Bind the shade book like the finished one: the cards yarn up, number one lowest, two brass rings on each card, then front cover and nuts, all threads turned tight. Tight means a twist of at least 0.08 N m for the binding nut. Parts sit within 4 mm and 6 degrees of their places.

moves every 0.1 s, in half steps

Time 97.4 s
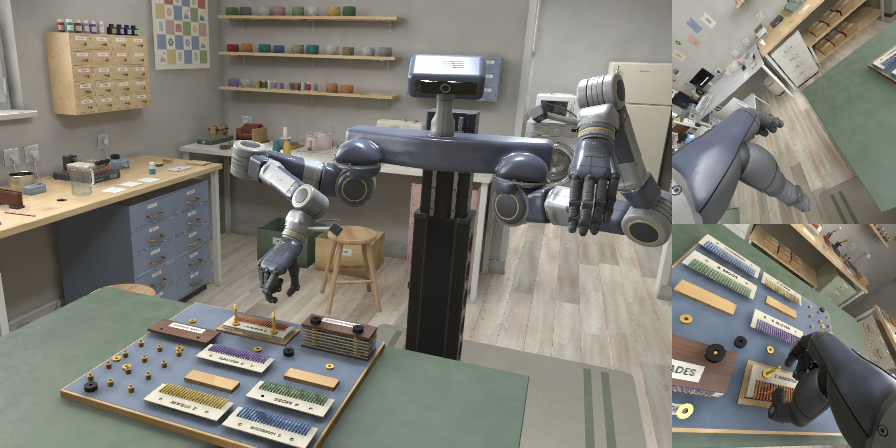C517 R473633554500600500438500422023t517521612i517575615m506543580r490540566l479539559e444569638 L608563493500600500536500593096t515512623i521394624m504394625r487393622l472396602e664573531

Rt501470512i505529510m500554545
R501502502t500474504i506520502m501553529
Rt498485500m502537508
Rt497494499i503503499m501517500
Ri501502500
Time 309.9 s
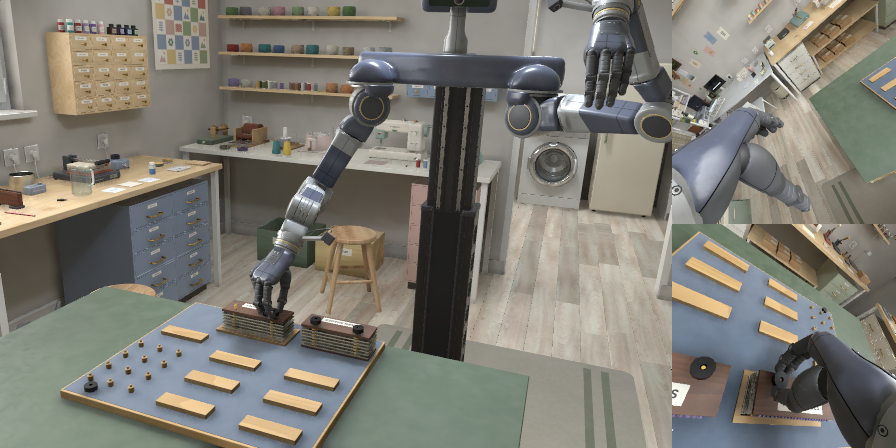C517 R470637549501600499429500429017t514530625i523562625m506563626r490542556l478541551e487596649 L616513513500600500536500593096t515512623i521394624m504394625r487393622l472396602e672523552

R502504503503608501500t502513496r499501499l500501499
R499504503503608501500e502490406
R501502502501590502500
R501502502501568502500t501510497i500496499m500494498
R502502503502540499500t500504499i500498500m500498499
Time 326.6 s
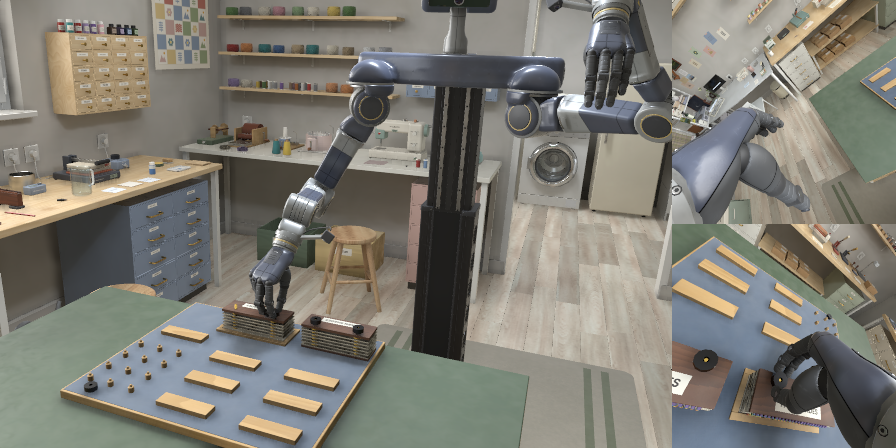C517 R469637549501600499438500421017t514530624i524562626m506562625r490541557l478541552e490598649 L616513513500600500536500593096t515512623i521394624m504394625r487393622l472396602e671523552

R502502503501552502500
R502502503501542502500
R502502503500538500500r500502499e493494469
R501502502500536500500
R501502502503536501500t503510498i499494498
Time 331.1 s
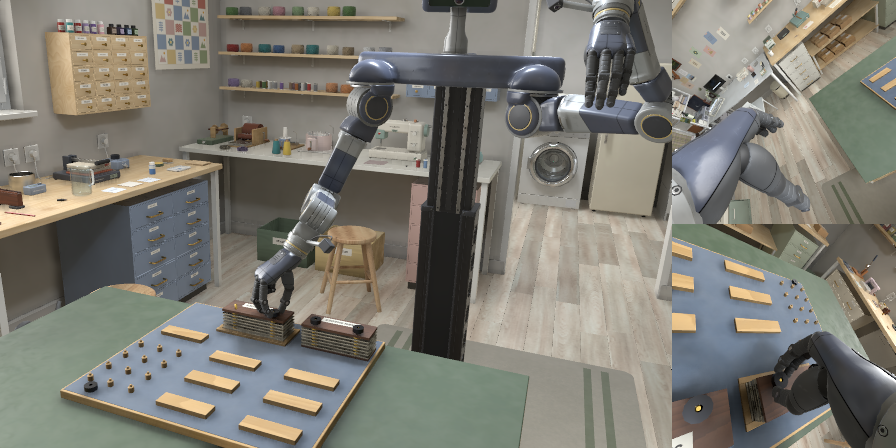C517 R470637549500600499410500456016t513530624i523560625m506562625r490541561l479540555e493599641 L616513513500600500536500593096t515512623i521394624m504394625r487393622l472396602e672523552

R499502503500534500500r500501497l500500498e488490468
R499502503500534500500t504516495i499493498m500491496l500501498
R499502503500532500500t504518495m500490496r500501497l500501498
R499502503500532500500l500501498
R499502503500532500500t505518494m499489495r500501498
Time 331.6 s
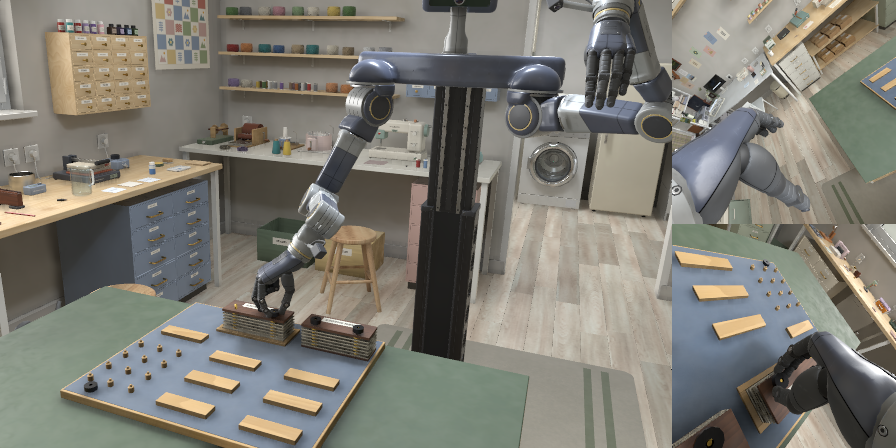C517 R469637549499600499401499486016t513531624i524559625m507563626r490542557l478541552e492597633 L616513513500600500536500593096t515512623i521394624m504394625r487393622l472396602e672523552

R499502503502532499500l500501499
R499502505502532499500
R500502504500530500500
R499502503500520500500
Rt507517495r500501499
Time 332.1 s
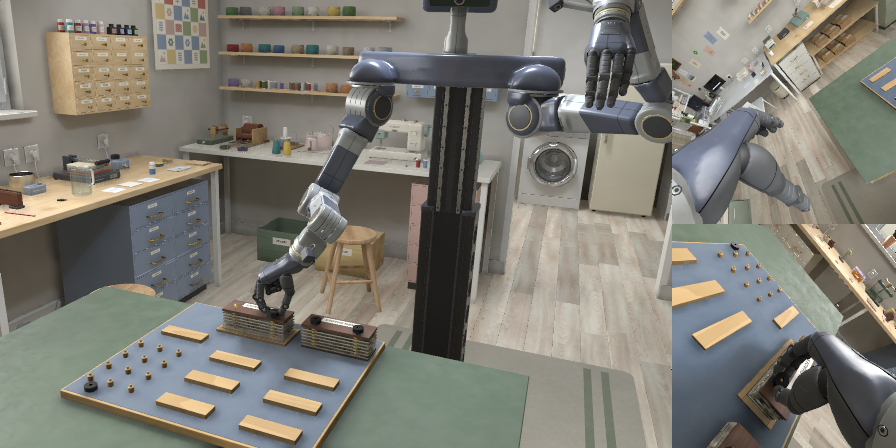C517 R470637549500600500400500510015t512531624i524559625m505563625r490542556l478542551e492595625 L616513513500600500536500593096t515512623i521394624m504394625r487393622l472396602e672523552

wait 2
Rt504509498i499497499m500494498
Rt499500500i500499500m500499500r500499500
Rt500499500i500502500m500502500
Rt500498500i500503500m500503500
Rt501497500i500504500m500504500
Rt502494500i500508500m500506500r500499502l500499501
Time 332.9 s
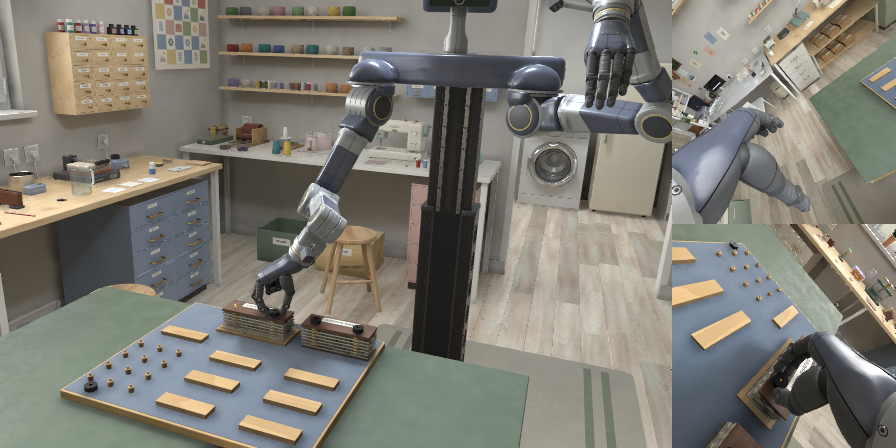C517 R469637549500600500400500510021t511528624i524563625m505566626r490542556l478542551e492595625 L616513513500600500536500593096t515512623i521394624m504394625r487393622l472396602e672523552

R499500503t502495500i500509500m500504500r500499503l501498505
Rt502497500i499506500m501502500r500499507l500499503
Rt502499500i499502500r500499506l501498504
Rl501498503
Ri500499500
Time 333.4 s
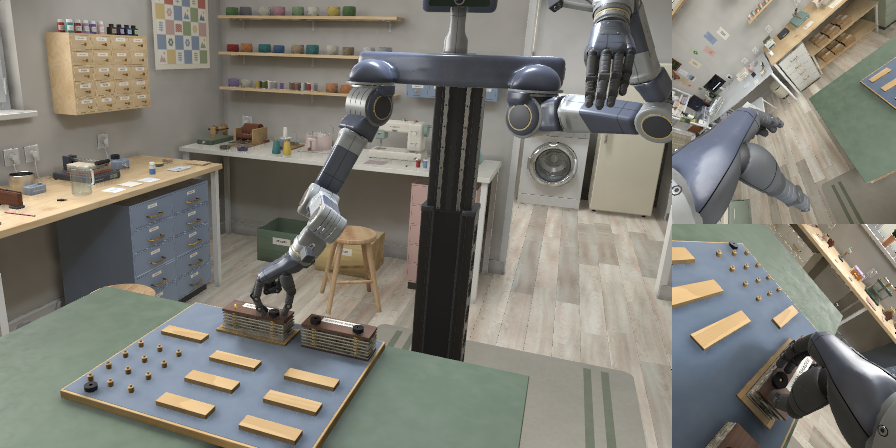C517 R469637549500600500400500510032t514524624i524571625m506570626r490540563l479539556e492595625 L616513513500600500536500593096t515512623i521394624m504394625r487393622l472396602e672523552

Rr500500502l500500502
hold
Rr500500502l500500501
Rl500500501
R499500503500494500500l500500501
R499498503500486500500
R500496504500476500500
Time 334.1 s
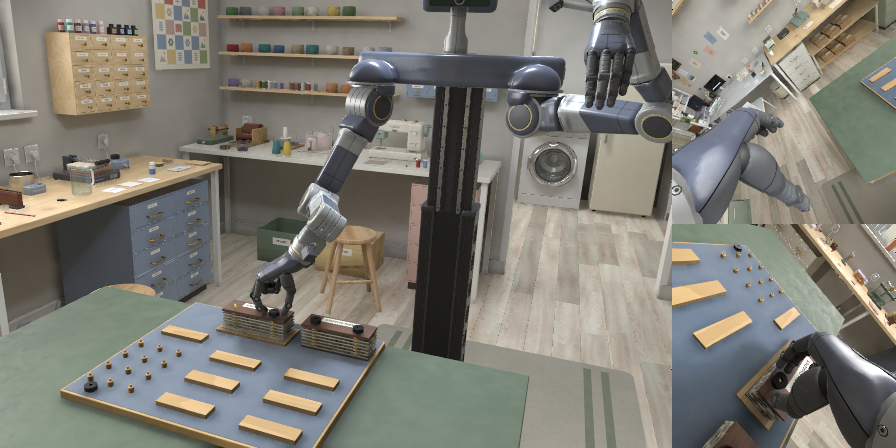C517 R469637549500600500400500505031t515524624i524570625m506570626r490540566l478539559e492596626 L616513513500600500536500593096t515512623i521394624m504394625r487393622l472396602e672523552

R500498504498468501500e492506530
R499502503497456499500
R499502503499444498500
R499502503500442500500
R499502503500452500500
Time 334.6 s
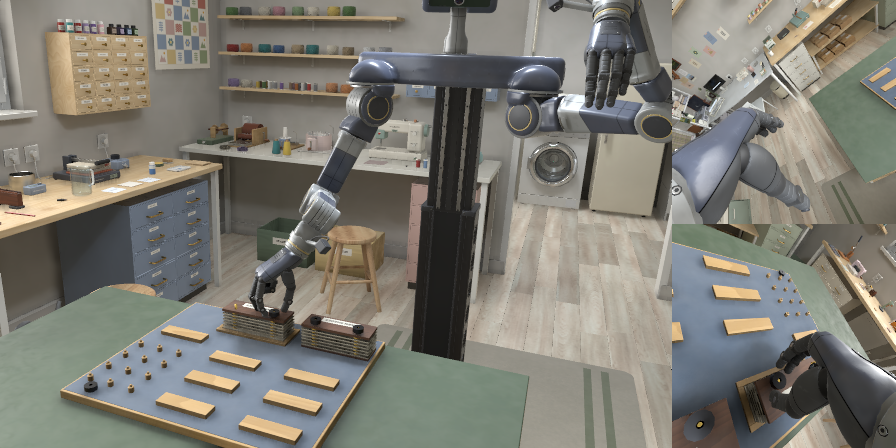C517 R469636549500600500407500462031t515524624i524570625m506570626r490540566l478539559e492599638 L616513513500600500536500593096t515512623i521394624m504394625r487393622l472396602e672523552

R501504502500460500500e497500530
R501506502498464501500
R499506503498472501500t500504501i500495500m500494500
R499504503500486500500
Rt500504500i500495500m500494500
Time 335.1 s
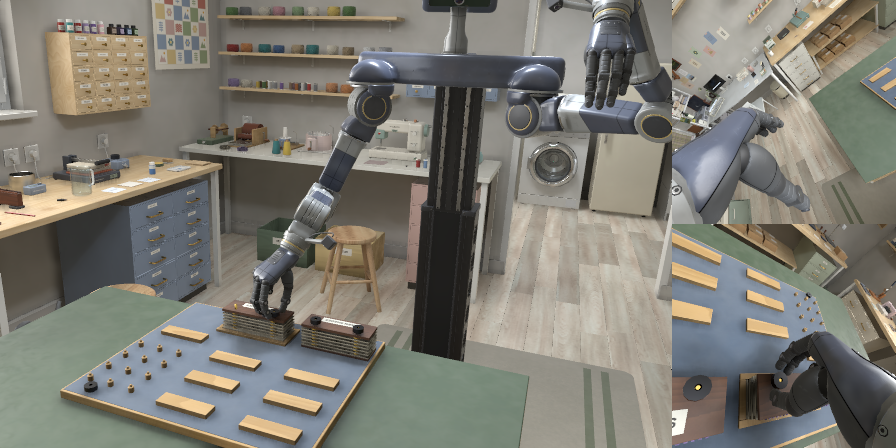C517 R469637549500600499422499438025t515526625i524566626m506566626r490540566l478539559e493599645 L616513513500600500536500593096t515512623i521394624m504394625r487393622l472396602e672523552

Rt500506500i500494500m500494500
R499502503500500500500t500506500i500495500m500494500
Rt501500500i500494500m500499500
Rt501506498i499497499m500497498
Rt501514495i499494497m499493496r500500498l501501498
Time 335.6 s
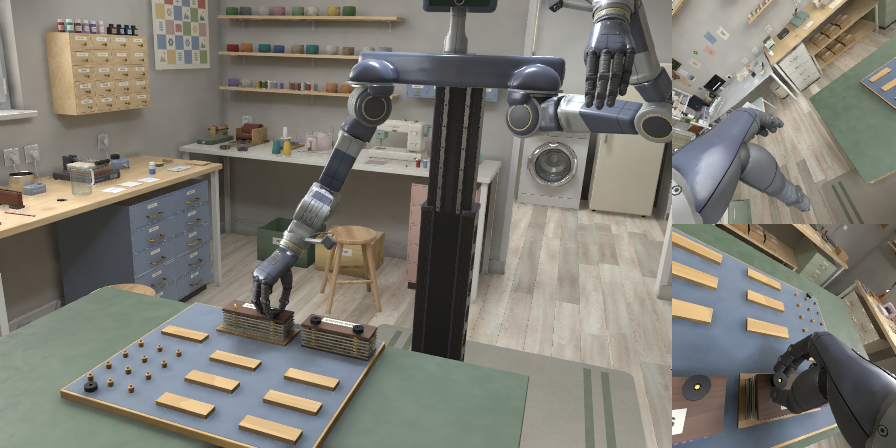C517 R469637549500600500422499437018t515529625i524562626m506562626r490540566l478539559e493599645 L616513513500600500536500593096t515512623i521394624m504394625r487393622l472396602e672523552

R502502503500510500500t502520493i498492496m499490495r500500497
R501502502500522500500t501515495i499493497m500493497l501501497
R499502503500530500500i498492498m500492497r500500497
R499500503500534500500t503515496r500500497l500500498
R499500503500534500500t504516496i498492498l500500498
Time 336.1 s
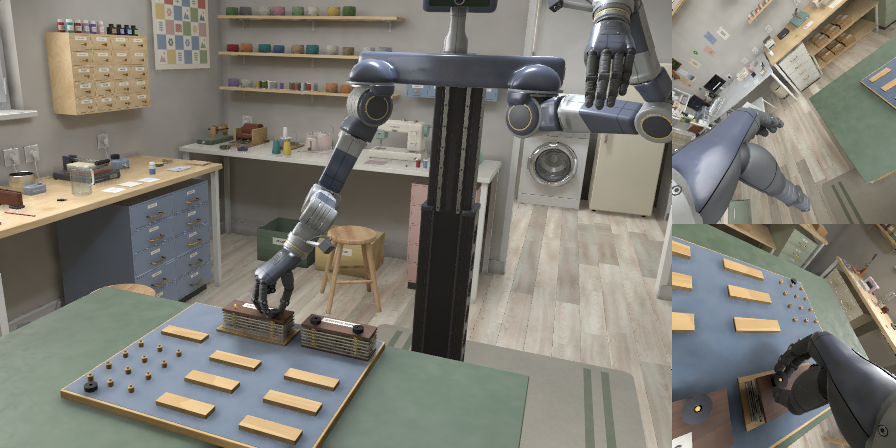C517 R469637549500600500410500457016t512530624i524561625m506562625r491540561l479540555e493599641 L616513513500600500536500593096t515512623i521394624m504394625r487393622l472396602e672523552

R499500503500534500500t505518495i499491497m499490496r499500497l500500498
R499502503500534500500t507521493i499490496m499489495l500501498
R501502502500534500500r500501497l500501498e488488465
R501502502500534500500t509521493l500501498
R500502500500534500500m500488495r500501498l500501498
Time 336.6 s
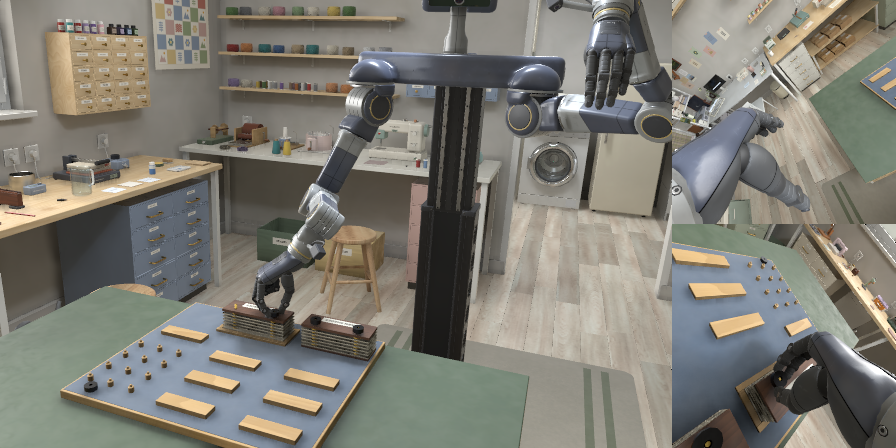C517 R469637550500600500401500488014t510532623i525561625m505560625r490541558l479541552e492597632 L616513513500600500536500593096t515512623i521394624m504394625r487393622l472396602e672523552

R500500500500534500500
R500500500499534498500t511520493i496489496m500491496r499501499
R500502500499526498500
R501502502500512500500
Rt512520493i497488496r500501499
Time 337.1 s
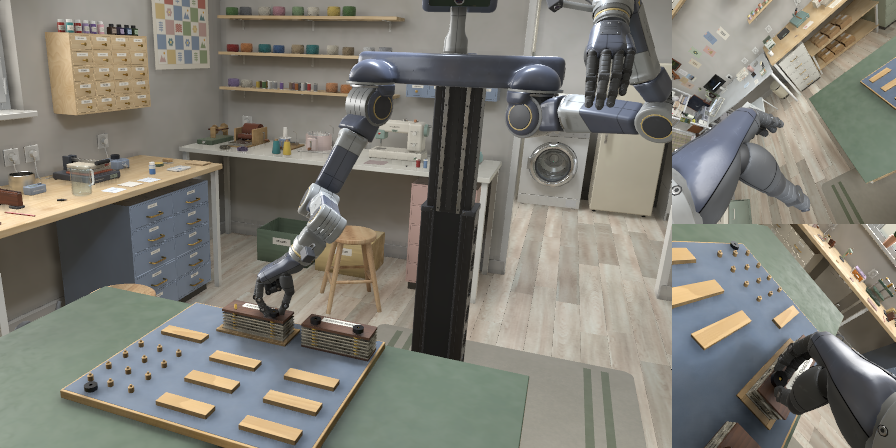C517 R469637549500600500400500509015t510532623i524562625m506561625r490542556l478542551e492596626 L616513513500600500536500593096t515512623i521394624m504394625r487393622l472396602e672523552

R499502503
hold
hold
hold
R497502502t505520493m500490496r500501500
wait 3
Rt503515495i498491497m500492497
Rt501505499i499497499m500497499
Rt500499500i500501500m500501500
Rt500498500i500502500m500502500
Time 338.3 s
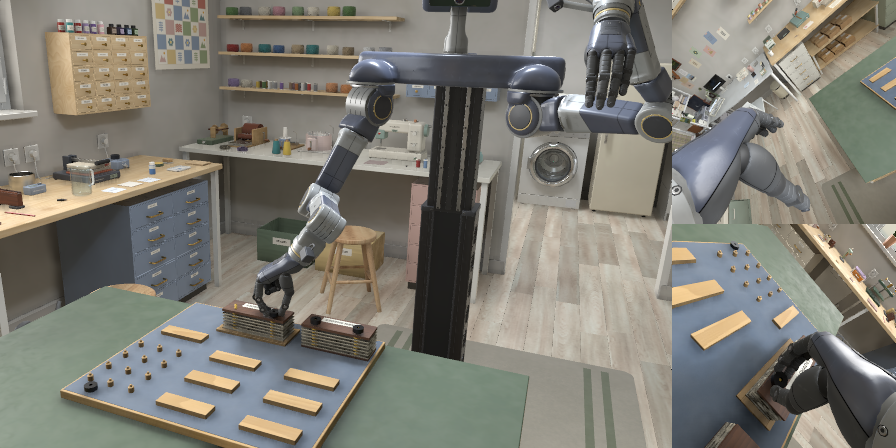C517 R469637549500600500400500509017t516529624i524562625m505561625r490543556l478542551e492596626 L616513513500600500536500593096t515512623i521394624m504394625r487393622l472396602e672523552

Rt501498500i500504500m500504500
Rt501497500i500504500m500505500
Rt500495500i500506500m500507500r500498503l501498502
Rt499496500r500499503l500498505
Rt499498500m501503500r500498506l500499504
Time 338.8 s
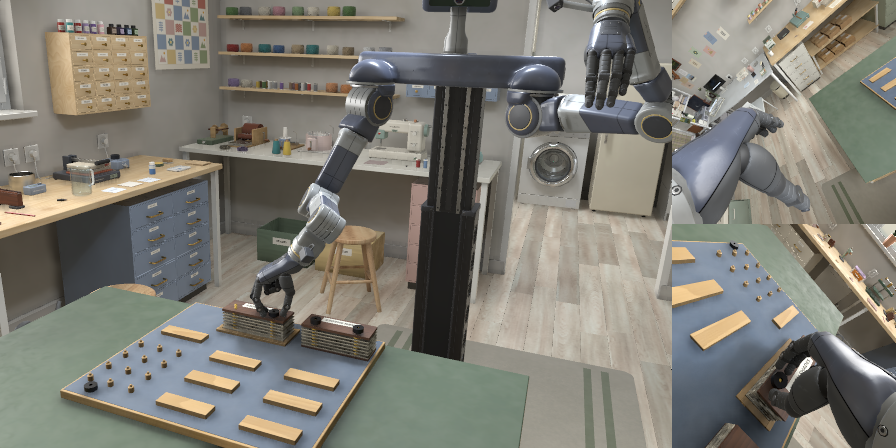C517 R469637549500600500400500509030t516524624i524569625m506569625r490542558l479540553e492596626 L616513513500600500536500593096t515512623i521394624m504394625r487393622l472396602e672523552

Rr500499503l500499503
Rr500500502l500500502
Rr500500502
Rl501500502
Rr500500502l501500502
Rr500500502
Rr500500502l500500502
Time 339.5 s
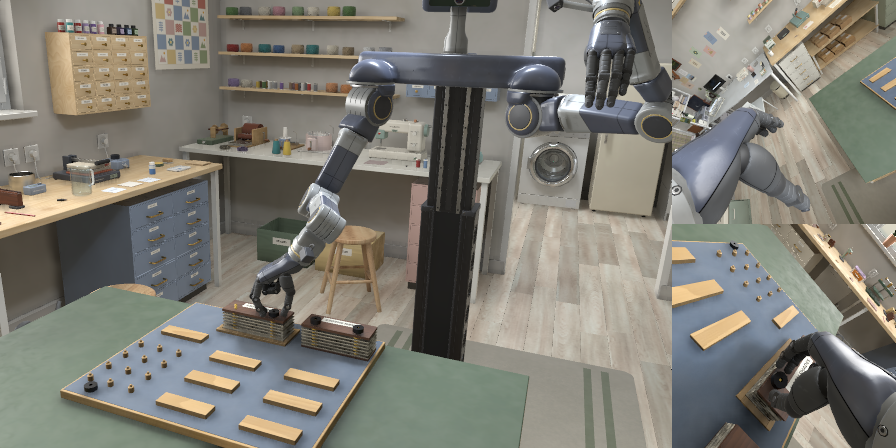C517 R469637549500600500400500509031t515524624i524570625m507569625r490541564l479539558e492596626 L616513513500600500536500593096t515512623i521394624m504394625r487393622l472396602e672523552

R501498502500492500500
R501494502500480500500r500499501
R501496502500470500500r500499501
R499500503500464500500e493506532
R499502503500452500500
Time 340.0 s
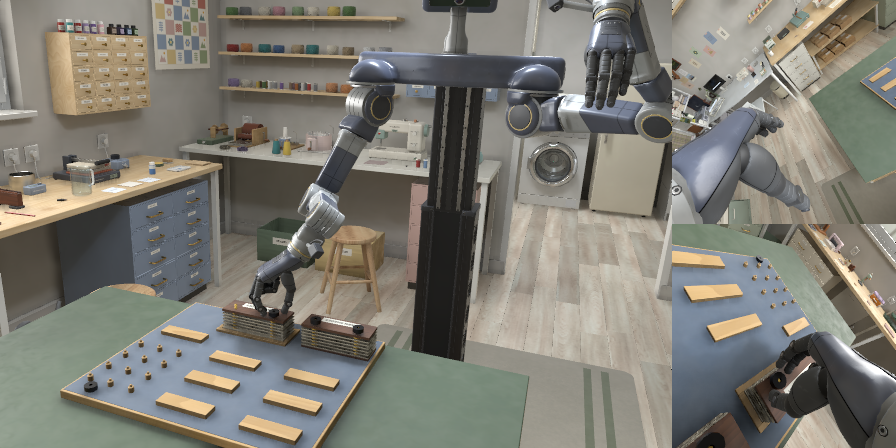C517 R469636549500600500401500484031t515524624i524570625m507569625r490540566l478539560e492597631 L616513513500600500536500593096t515512623i521394624m504394625r487393622l472396602e672523552

R500502504500440500500
R499500503498446501500e503508547
R499502503498456501500
R501506502500462500500
R501508502500466500500t500504500i500497500m500496500
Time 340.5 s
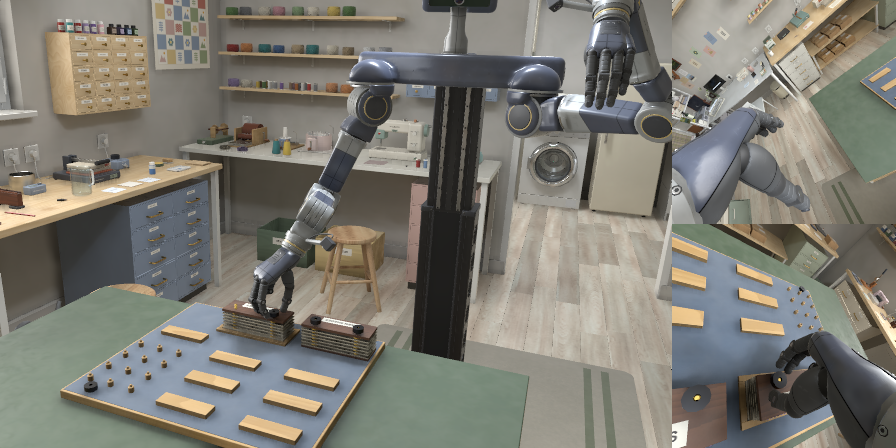C517 R469637549499600500418499443031t515524624i524569625m507569625r490540566l478539560e493599643 L616513513500600500536500593096t515512623i521394624m504394625r487393622l472396602e672523552

R499506503499480498500t500505500i500496500m500495500
R499502503499492498500
Rt499504500i500496500m500495500
R499502503t499504500i500496500m500495500
Ri500496500m499500500
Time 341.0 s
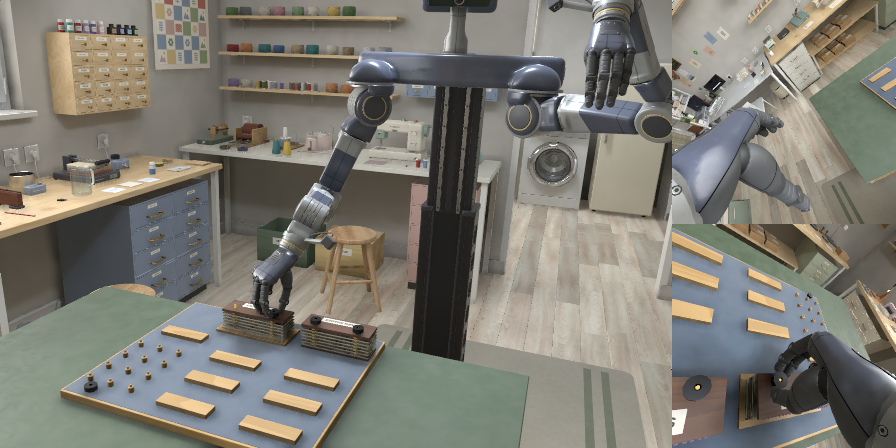C517 R469637549500600499422500437019t515529625i524563625m506563626r490540566l478539560e494600645 L616513513500600500536500593096t515512623i521394624m504394625r487393622l472396602e672523552

Rt500499500i499496500m500501500
R499502503500502500500t500502499i499500500m500498499
R499502503500504500500t501510497i499497499m500494498r500500499l501500499
R499502503500516500500t501517495i499494498m500491497r500500497l501500497
R499502503500528500500i499493498
R499502503500532500500r500500497
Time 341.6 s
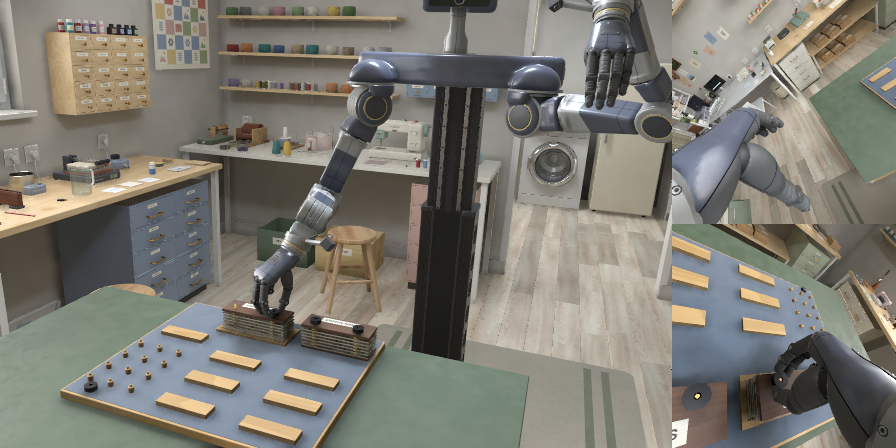C517 R469637549500600500416500446017t514531624i524562625m507563625r490540564l479539557e494600642 L616513513500600500536500593096t515512623i521394624m504394625r487393622l472396602e672523552

R499502503500534500500t503515496r500500497l500500498
R499502503500534500500t504516496i498493498m499491497l501500498e486492469
R499502503500534500500t506518494i498491497m499490496r500500497l501501498
R499502503500534500500t507520494i498490497m499490496r500500497l500501498
R498502501500534500500t507520493l500500498
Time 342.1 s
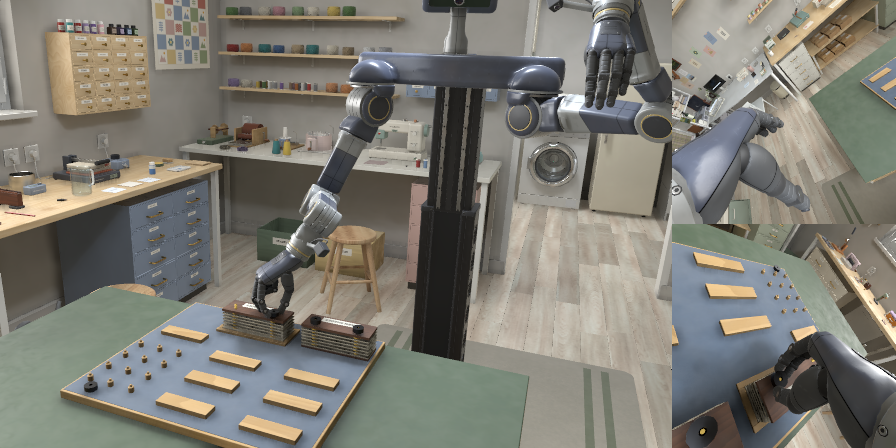C517 R469637549500600499403500476015t511531624i524562625m506562625r490540560l479540554e492598635 L616513513500600500536500593096t515512623i521394624m504394625r487393622l472396602e671523552

R500502500500532500500t508520493r500501497l500500498
R500502500500532500500l500501498
R499502503500534500500t511520494
R499502503500532500500
R500502500500520500500t512519494i498489496r499501499l500501499
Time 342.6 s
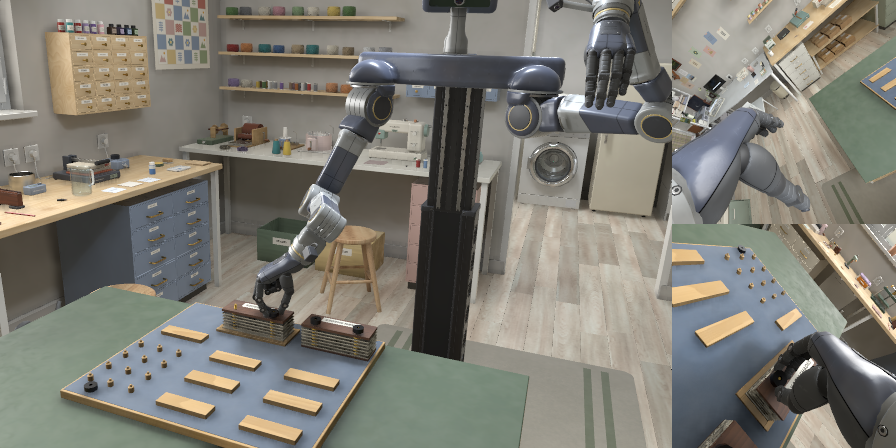C517 R469637549499600499400499506014t509533623i524562625m506560625r491541557l479541552e492596627 L616513513500600500536500593096t515512623i521394624m504394625r487393622l472396602e671523552

hold
Rt514519494r499502499
R499502503
Rt511514496i497491497m500494498
Rt504505499i499497499m500498499r500499500
Rt500499500i500501500m500501500
Rt500498500i500502500m500502500
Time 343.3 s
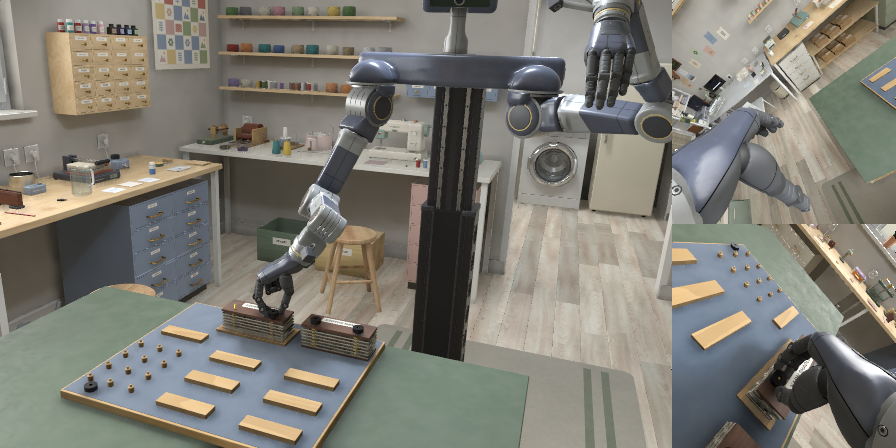C517 R469637549499600500400500509016t509532623i526564626m506561625r490542556l478542551e492596626 L616513513500600500536500593096t515512623i521394624m504394625r487393622l472396602e672523552

Rt500497500i500503500m500503500
Rt501496500i500504500m500504500
Rt504493501i499505500m500508500r500498503l500498504
Rt506493501m500508500r500499506l500499503
Rt505496501m500505501r500499505l501498506
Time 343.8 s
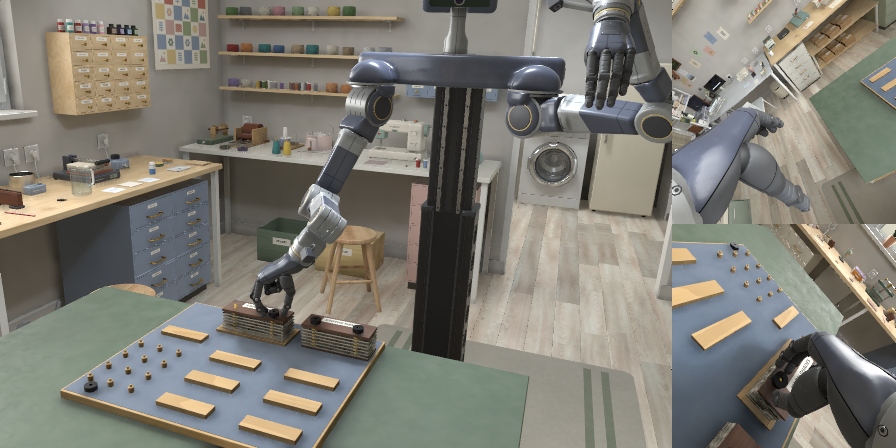C517 R469637549499600500400500509031t513524624i525570626m506570625r490540560l478541554e492596626 L616513513500600500536500593096t515512623i521394624m504394625r487393622l472396602e672523552

Ri499500500m500501500l500500503
Rr500501504l500500503
Rl500500502
Rr500501503
Rr500500502
Rl501499501
R499500503
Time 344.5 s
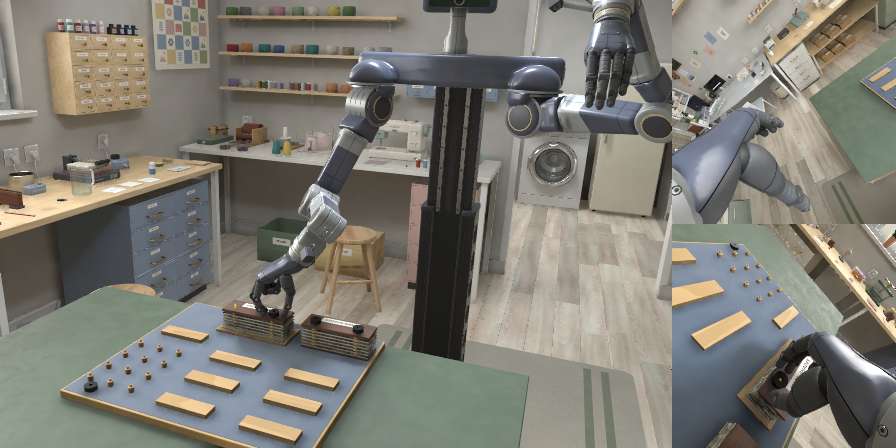C517 R469637549499600500400500509032t514523625i524570626m506570625r490541566l478540559e492596626 L616513513500600500536500593096t515512623i521394624m504394625r487393622l472396602e672523552

R495488503500498500500
R489474504500494500500
R471464510500482500500e478492518
R455460515500468500500
R445462517499464498500
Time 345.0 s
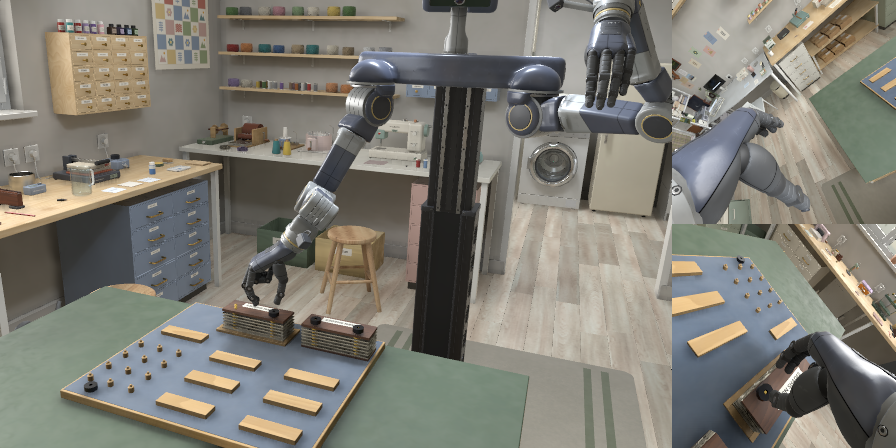C517 R463630551499600500400499496032t514523625i524570626m506570625r490541566l479539559e489595630 L616513513500600500536500593096t515512623i521394624m504394625r487393622l472396602e672523552

R445464517499462498500
R445464517500462500500
R445466517500462500500
R445466517500462500500e470486532
R446466516500462500500e467482531
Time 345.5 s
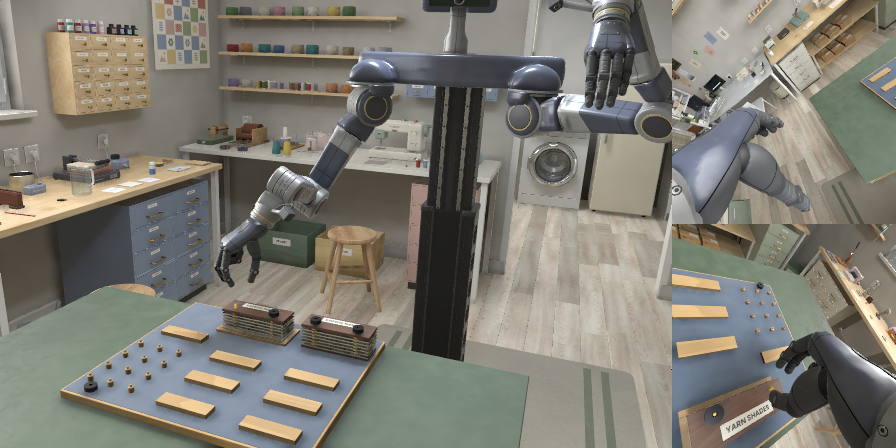C517 R448620555501600500408501461032t514523625i524570626m506570625r490541566l479539559e483594640 L616513513500600500536500593096t515512623i521394624m504394625r487393622l472396602e672523552

R445466517500462500500e469480526
R445466517498462501500e468478524
R446466518498462501500
R448466517500464500500
R453470514500468500500
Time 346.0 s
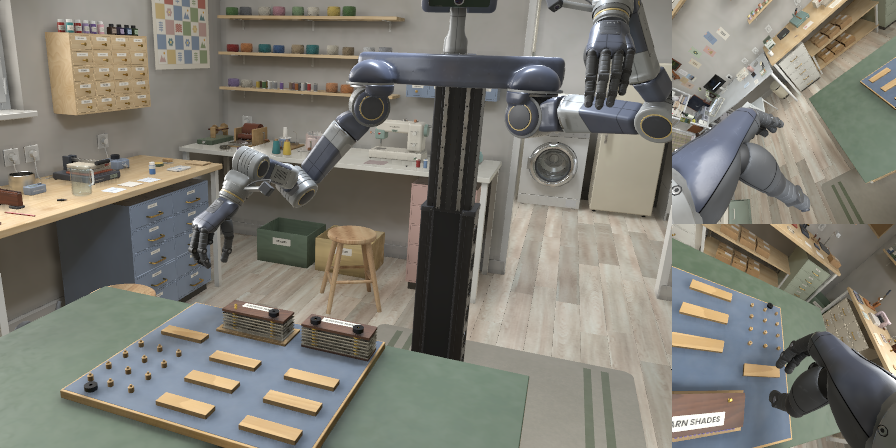C517 R433610559501600500428500431032t514523625i524570626m506570625r490541566l479539559e475588647 L616513513500600500536500593096t515512623i521394624m504394625r487393622l472396602e672523552

R462478511500472500500
R479488508500484500500
hold
hold
hold
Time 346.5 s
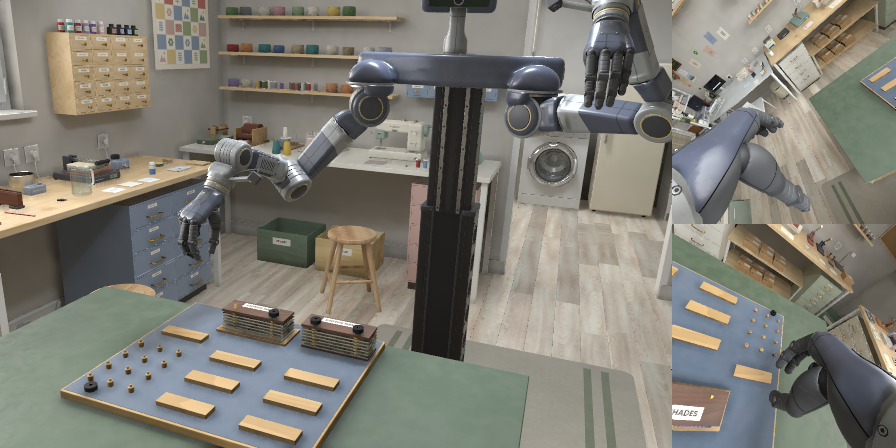C517 R428607560501600500437500422032t514523625i524570626m506570625r490541566l479539559e472585649 L616513513500600500536500593096t515512623i521394624m504394625r487393622l472396602e672523552

hold
L502502503
R504500502 L503502505
hold
hold
hold
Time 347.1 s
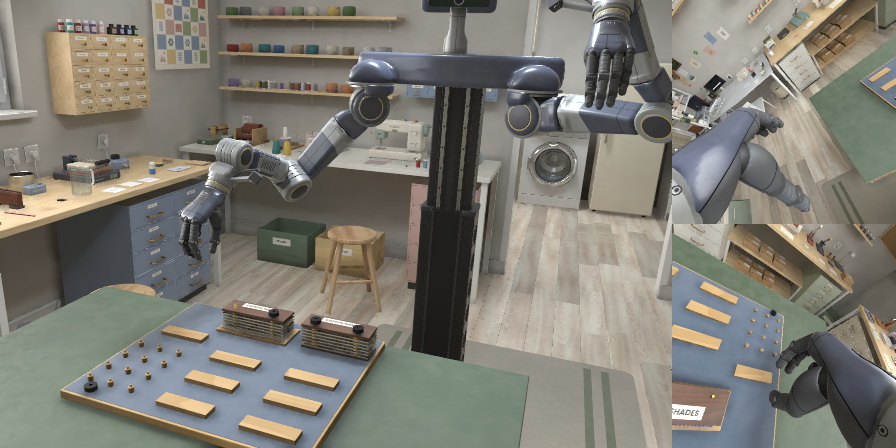C517 R428606561501600500437500422032t514523625i524570626m506570625r490541566l479539559e472585649 L616513514500600500536500593096t515512623i521394624m504394625r487393622l472396602e672523552

B501497503
L501502502 B504487512
B508474524
B513461536
B517452544
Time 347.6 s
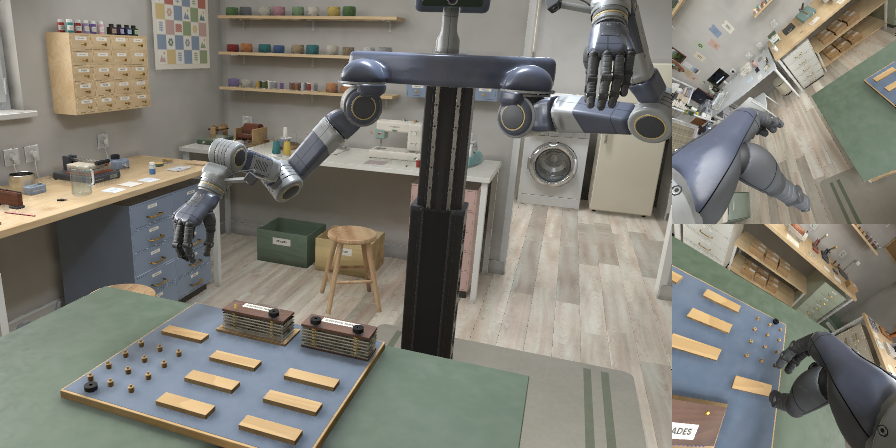C517 R425606551500600500443500418032t514523625i524570626m506570625r490541566l479539559e461585642 L616513517499600500530500595096t515512623i521394624m504394625r487393622l472396602e667523559

R489508502 B520447550
B520445551
B519447549
B517454544
B514463536
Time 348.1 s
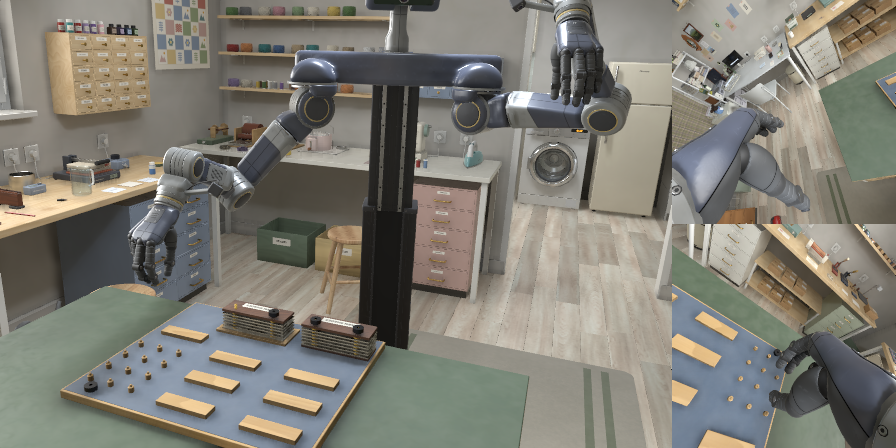C517 R413607523501600500459501409032t514523625i524570626m506570625r490541566l479539559e434585619 L606513524500600500512500599096t515512623i521394624m504394625r487393622l472396602e651523575

B509475525
B504488512
hold
hold
hold
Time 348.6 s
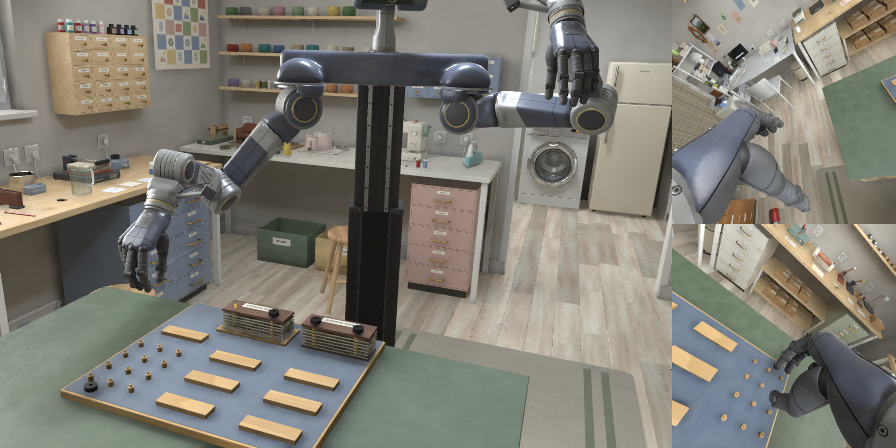C517 R413606515501600500463500407032t514523625i524570626m506570625r490541566l479539559e428585612 L606513526500600500507500600096t515512623i521394624m504394625r487393622l472396602e648523580

hold
hold
hold
hold
hold
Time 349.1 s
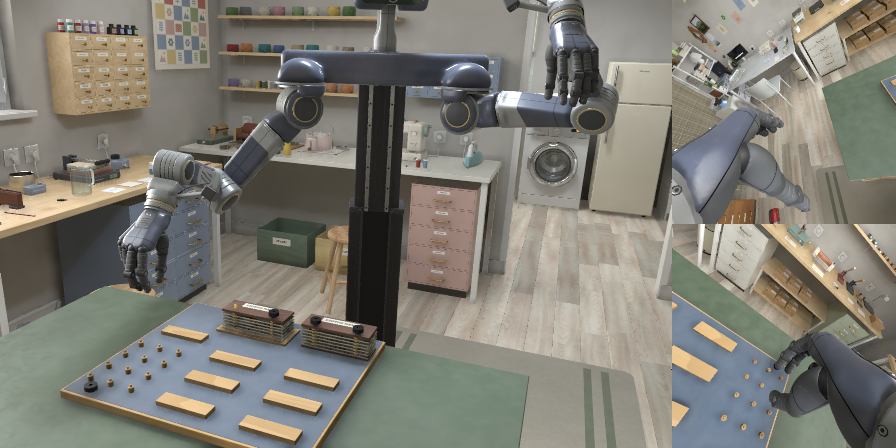C517 R412607515501600500463501407032t514523625i524570626m506570625r490541566l479539559e428585612 L605513526500600500507500600096t515512623i521394624m504394625r487393622l472396602e647523579

hold
hold
R501508502e498502497 L499508503e498502497
R498522501e498516497 L498522501e498516497
R498538501e498532497 L498538501e499530498
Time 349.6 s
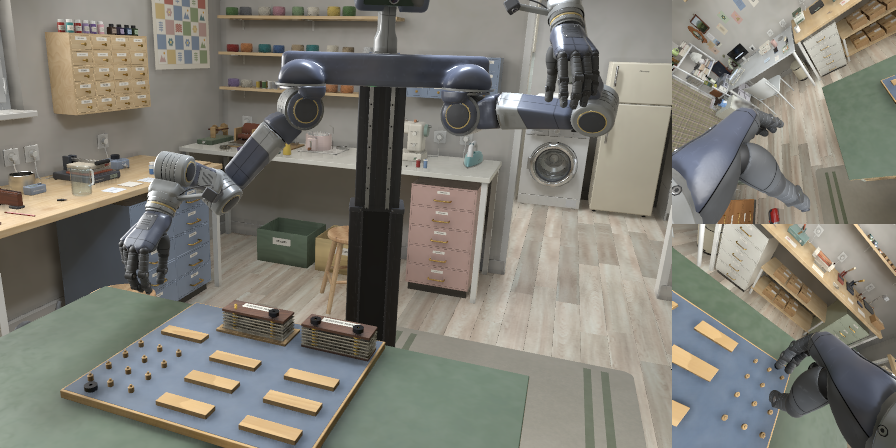C517 R412609515501600500463500407032t514523625i524570626m506570625r490541566l479539559e428587612 L605515526500600500507500600096t515512623i521394624m504394625r487393622l472396602e647525579

R501548502e501542497 L501548502e499542498
R501552502e502544499 L502552503e499546498
R499546503e499540498 L500548504e499540498
R499542503e496538498 L500542504e499536498
R499542503e496538498 L499540503e499536498
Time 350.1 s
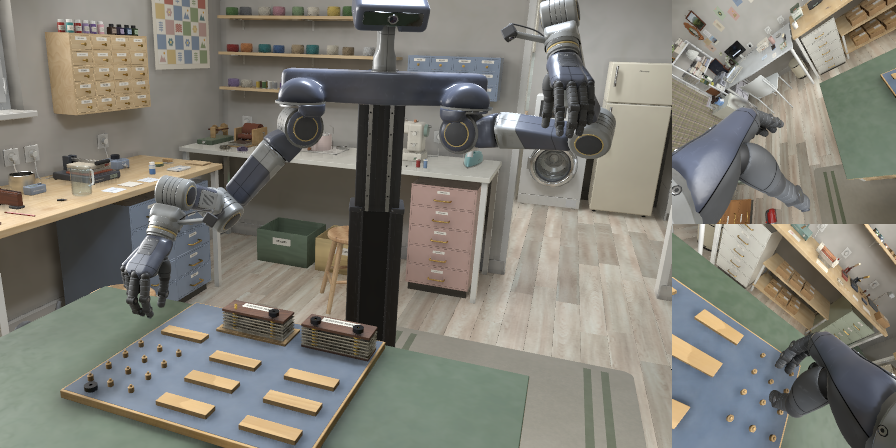C517 R412622515501600500463500407032t514523625i524570626m506570625r490541566l479539559e428599613 L606528526500600500507500600096t515512623i521394624m504394625r487393622l472396602e648538579

R499536503e495536496 L499536503e496530498
R501520502e493526492 L499522503e495518496
R501506502
hold
hold
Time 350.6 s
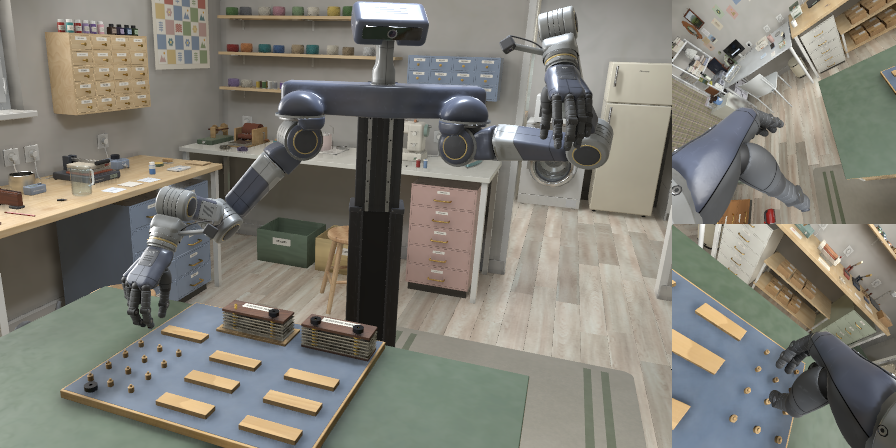C517 R412626515501600500463500407032t514523625i524570626m506570625r490541566l479539559e428605612 L605532526500600500507500600096t515512623i521394624m504394625r487393622l472396602e647543579

hold
hold
R488510491
R471518478
R451528462
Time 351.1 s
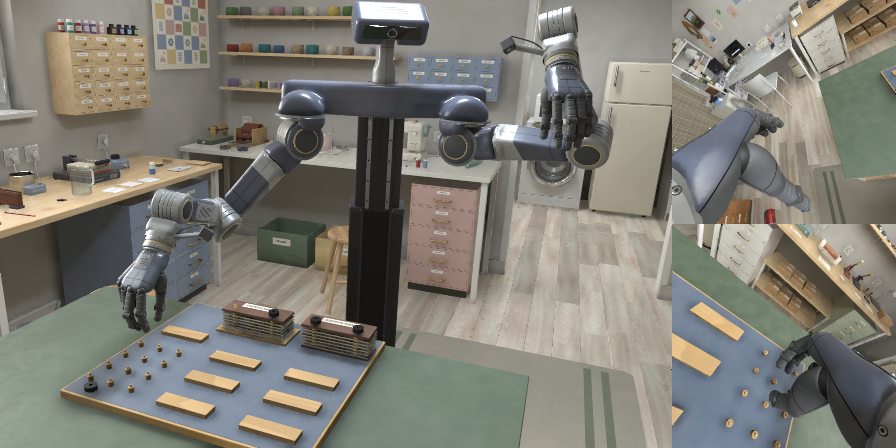C517 R409628513501600500463501407032t514523625i524570626m506570625r490541566l479539559e427604610 L606532526500600500507500600096t515512623i521394624m504394625r487393622l472396602e647543579

R437536449
R430542446
R428542445
R431540448
R442536453
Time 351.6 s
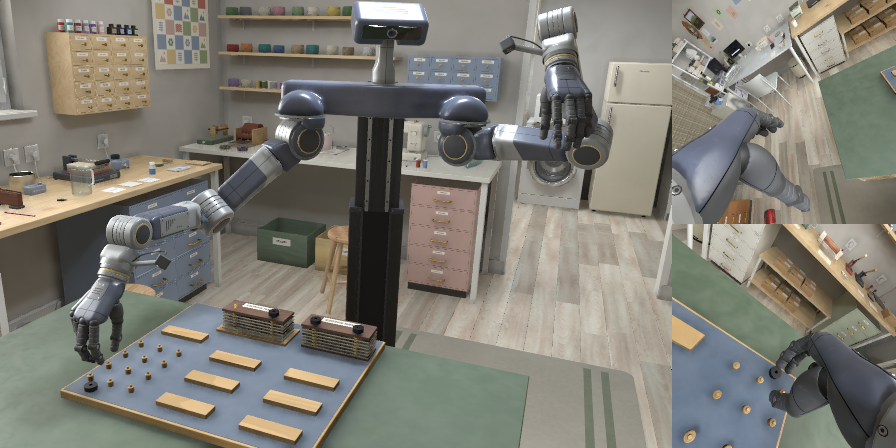C517 R391639498501600501463501407032t514523625i524570626m506570625r490541566l479539559e425594596 L605532526500600500507500600096t515512623i521394624m504394625r487393622l472396602e647543579

R461528470 L502502503
R479520485498500504500
hold
R498504501
hold
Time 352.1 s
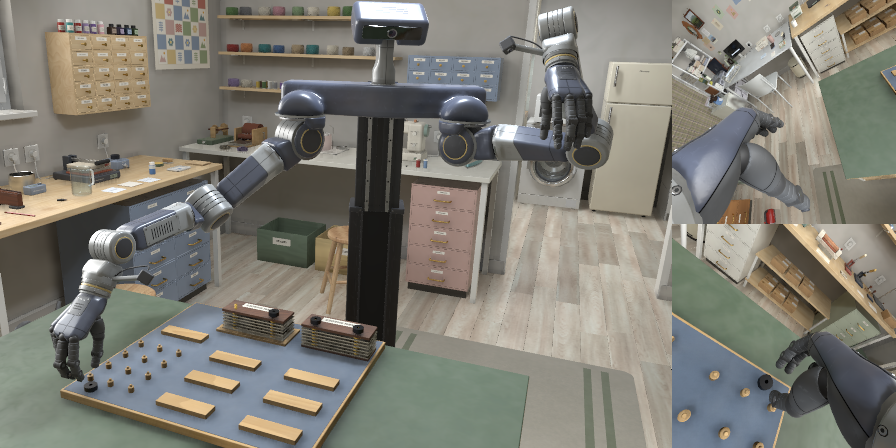C517 R385643494500600500463500407032t514523625i524570626m506570625r490541566l479539559e426590589 L605533526500600500507500600096t515512623i521394624m504394625r487393622l472396602e647543579

hold
hold
hold
R501500502
R500500500
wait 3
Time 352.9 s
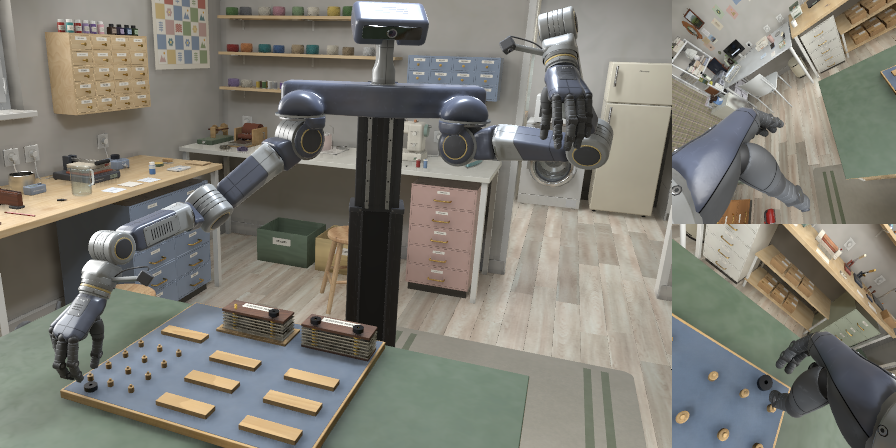C517 R385643493500600500463500407032t514523625i524570626m506570625r490541566l479539559e426590589 L605533526500600500507500600096t515512623i521394624m504394625r487393622l472396602e647543579

R510506501
R518512499
R513518499
R505518501
R501522502
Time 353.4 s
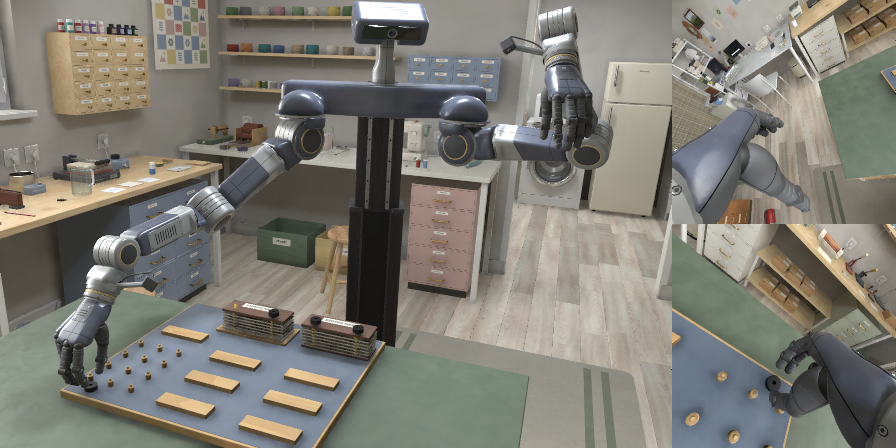C517 R387647493500600500463500407032t514523625i524570626m506570625r490541566l479539559e427591589 L605533526500600500507500600096t515512623i521394624m504394625r487393622l472396602e647543579

R501524502
R501522502
R499518503
hold
R501504502
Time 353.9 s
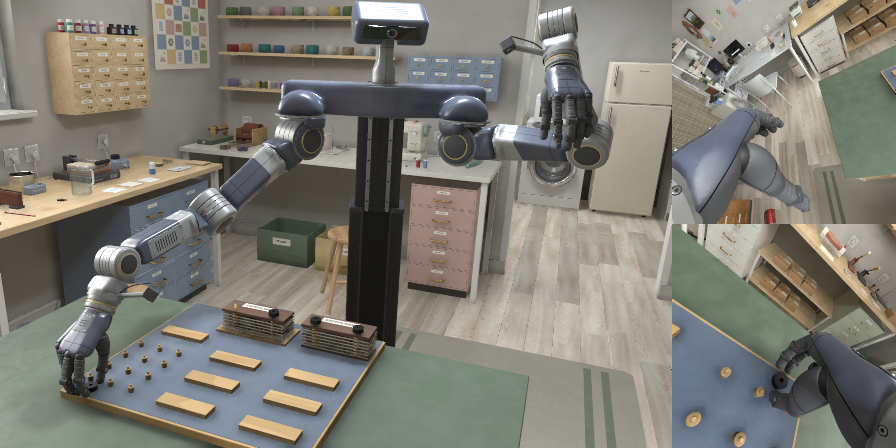C517 R387651493500600500463500407032t514523625i524570626m506570625r490541566l479539559e428592588 L605533526500600500507500600096t515512623i521394624m504394625r487393622l472396602e647543579

Rt501505500i500495500m500497501
Rt501506500i500494500m500496501
Ri500494500m500495500
Rt500505500i500494500m500494500
Rt500505500i500494500m500494500
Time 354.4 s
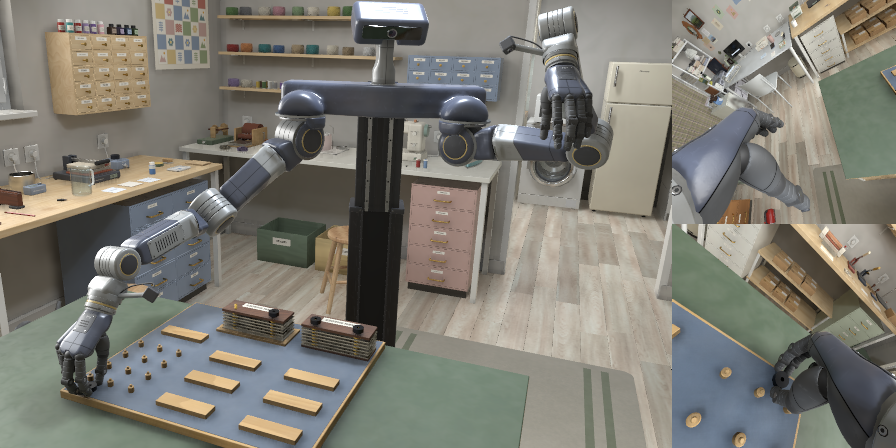C517 R387652493500600500463500407020t515529625i524563626m506565626r490541566l479539559e429592588 L605533526500600500507500600096t515512623i521394624m504394625r487393622l472396602e647543579

Rt500500499i500499500m500495500
Rt501506499i499497499m500498499
Rt501513496i499495498m500496497r500500498l500500498
Rt502520494i498492497m500494496r500500497
Ri498491497m500493496l501500497
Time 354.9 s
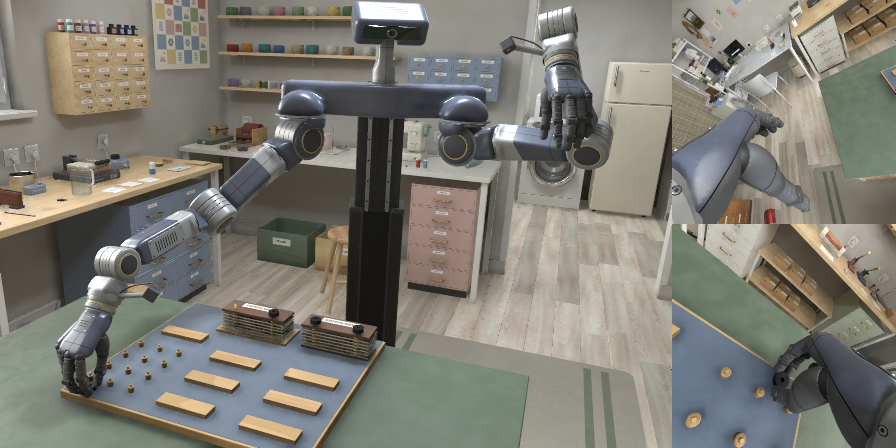C517 R387652493500600500463500407016t515531624i524561625m506563625r490540564l479539558e429592588 L605533526500600500507500600096t515512623i521394624m504394625r487393622l472396602e647543579

Rm500491496r500500497
Rm500491497r500500497l501501498
Rl500500498
Rr500500497l500500498
hold
